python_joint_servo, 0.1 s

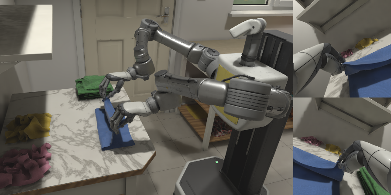R joints 94 69 -81 122 -145 65 -78, 664 -151 887, 51 20 -84, 86 -12 50, 0, tips 18 45 133, 25 59 136, 6 62 136, -11 54 132. L joints 108 56 -94 117 -143 70 -74, 672 89 886, 52 -8 -85, -86 -4 -51, 0, tips 18 -46 133, 26 -57 136, 6 -56 135, -11 -51 132. Torso joints 478. Base. Camera 841 865 1457, -30 -82 -49, -95 32 5
right.servo_j([1.644, 1.205, -1.406, 2.131, -2.532, 1.142, -1.356])
right.gripper.move(0.000)
right.move_thumb(0.018, 0.045, 0.133)
right.move_index(0.025, 0.059, 0.136)
right.move_middle(0.006, 0.062, 0.136)
right.move_ring(-0.011, 0.054, 0.132)
left.servo_j([1.881, 0.979, -1.636, 2.044, -2.494, 1.230, -1.291])
left.gripper.move(0.000)
left.move_thumb(0.018, -0.046, 0.133)
left.move_index(0.026, -0.057, 0.136)
left.move_middle(0.006, -0.056, 0.135)
left.move_ring(-0.011, -0.051, 0.132)
torso.move(0.478)
base.move(0.000, 0.000, 0.000)

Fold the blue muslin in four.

right.servo_j([1.683, 1.198, -1.416, 2.026, -2.399, 1.065, -1.472])
right.move_thumb(0.019, 0.061, 0.127)
right.move_index(0.023, 0.048, 0.131)
right.move_middle(0.006, 0.054, 0.133)
left.servo_j([1.900, 0.992, -1.636, 1.935, -2.365, 1.120, -1.407])
left.move_thumb(0.019, -0.061, 0.127)
left.move_index(0.023, -0.046, 0.131)
left.move_middle(0.006, -0.051, 0.132)
